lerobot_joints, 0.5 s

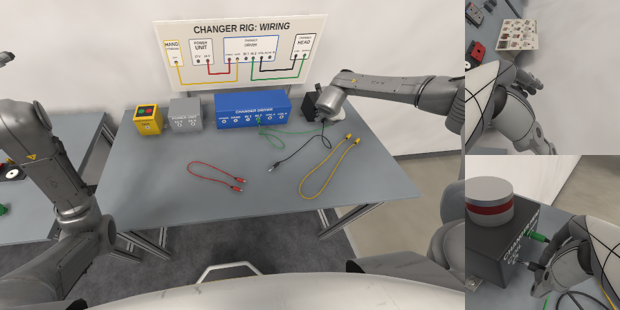R joints 66 66 -84 76 -130 66 -44, 706 -493 50, 39 8 -92, 6 -100 -6, 0, tips 18 39 123, 20 61 122, 7 49 68, -11 47 60. L joints 27 17 14 141 -17 -94 119, 557 450 441, 100 -6 5, -8 -95 31, 104, tips 9 10 133, 25 -112 135, 7 -113 135, -11 -113 131. Torso joints 757. Base. Head -7 53. Camera 129 -10 627, 60 -7 -80, -12 -99 0
{"right_j1.pos": 65.5, "right_j2.pos": 65.9, "right_j3.pos": -83.9, "right_j4.pos": 75.7, "right_j5.pos": -130.1, "right_j6.pos": 65.6, "right_j7.pos": -44.0, "right_grip.pos": 0, "right_thumb_x.pos": 17.6, "right_thumb_y.pos": 38.5, "right_thumb_z.pos": 122.8, "right_index_x.pos": 19.6, "right_index_y.pos": 61.4, "right_index_z.pos": 122.3, "right_middle_x.pos": 6.6, "right_middle_y.pos": 49.0, "right_middle_z.pos": 67.7, "right_ring_x.pos": -11.1, "right_ring_y.pos": 46.5, "right_ring_z.pos": 59.5, "left_j1.pos": 27.4, "left_j2.pos": 17.1, "left_j3.pos": 13.6, "left_j4.pos": 141.4, "left_j5.pos": -17.4, "left_j6.pos": -93.7, "left_j7.pos": 119.3, "left_grip.pos": 100, "left_thumb_x.pos": 8.8, "left_thumb_y.pos": 9.9, "left_thumb_z.pos": 133.1, "left_index_x.pos": 24.9, "left_index_y.pos": -112.5, "left_index_z.pos": 134.8, "left_middle_x.pos": 6.5, "left_middle_y.pos": -112.5, "left_middle_z.pos": 135.3, "left_ring_x.pos": -11.4, "left_ring_y.pos": -113.2, "left_ring_z.pos": 131.3, "t1.pos": 756.9, "forward.pos": 0.0, "left.pos": 0.0, "turn_left.pos": 0.0, "pan.pos": -6.9, "tilt.pos": 52.9}

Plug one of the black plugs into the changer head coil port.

{"right_j1.pos": 65.5, "right_j2.pos": 65.8, "right_j3.pos": -83.8, "right_j4.pos": 75.4, "right_j5.pos": -130.1, "right_j6.pos": 65.6, "right_j7.pos": -44.1, "right_grip.pos": 0, "right_thumb_x.pos": 18.6, "right_thumb_y.pos": 50.5, "right_thumb_z.pos": 117.7, "right_index_x.pos": 21.4, "right_index_y.pos": 50.6, "right_index_z.pos": 116.4, "right_middle_x.pos": 6.7, "right_middle_y.pos": 49.0, "right_middle_z.pos": 67.7, "right_ring_x.pos": -11.1, "right_ring_y.pos": 46.5, "right_ring_z.pos": 59.5, "left_j1.pos": 27.4, "left_j2.pos": 17.2, "left_j3.pos": 13.6, "left_j4.pos": 141.4, "left_j5.pos": -17.4, "left_j6.pos": -93.7, "left_j7.pos": 119.3, "left_grip.pos": 100, "left_thumb_x.pos": 8.8, "left_thumb_y.pos": 9.9, "left_thumb_z.pos": 133.1, "left_index_x.pos": 24.9, "left_index_y.pos": -112.5, "left_index_z.pos": 134.8, "left_middle_x.pos": 6.5, "left_middle_y.pos": -112.5, "left_middle_z.pos": 135.3, "left_ring_x.pos": -11.4, "left_ring_y.pos": -113.2, "left_ring_z.pos": 131.3, "t1.pos": 756.9, "forward.pos": 0.0, "left.pos": 0.0, "turn_left.pos": 0.0, "pan.pos": -6.8, "tilt.pos": 52.9}
